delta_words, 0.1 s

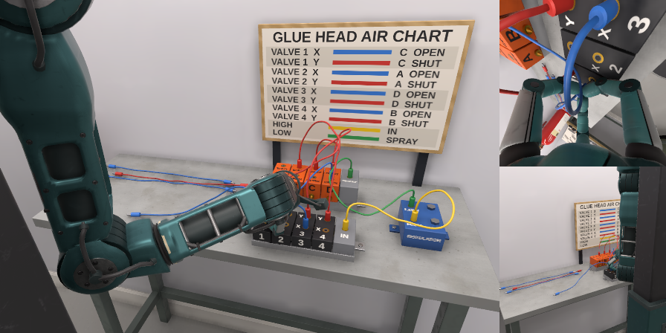R 9 472 628, -23 80 55, -65 30 -70, 8, tips 0 -12 137, 8 4 132, -14 8 136. Base. Camera 534, -3 48 87, 100 5 0

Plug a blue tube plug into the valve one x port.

R left 2 down 3 away 1 tipaway 0 close 8t500504498i500500501m506496496 B500500500
